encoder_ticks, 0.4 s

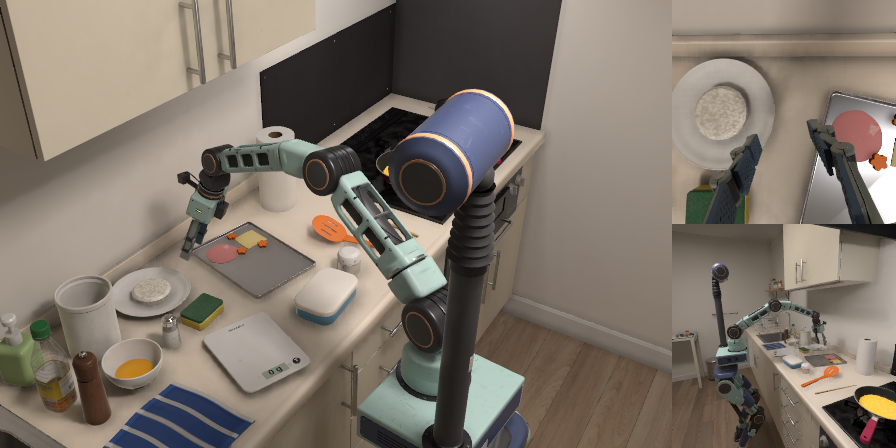R joints 13 53 13 59 -1 49 153, 768 -43 106, 34 12 -93, 36 -93 2, 62. Torso joints 349. Base. Camera -474 977 1194, 51 -66 -55, -79 -61 0
2195,2656,2192,2715,2032,2607,3783,62,349,0,0,2048

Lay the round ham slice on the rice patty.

2326,2647,2231,2775,2086,2547,3648,38,349,0,0,2048
